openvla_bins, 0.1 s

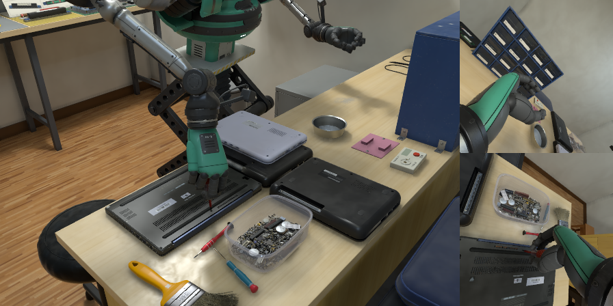R -45 73 857, -20 70 69, 34 71 -62, 9, tips 16 33 124, 24 58 125, 6 56 125, -10 44 56, -22 42 50. L 373 -357 1317, -19 52 -83, -98 -5 20, 42, tips 15 -18 124, 23 -75 126, 6 -75 125, -10 -40 66, -21 -39 60. Base. Camera 584, -2 -86 -51

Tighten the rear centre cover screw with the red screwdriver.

128 128 128 128 141 135 2 128 128 128 128 128 128 128 128 128 128 128 128 128 128 128 128 128 128 128 128 128 112 128 128 128 128 128 128 128 128 128 128 128 128 128 128 128 128 128 128
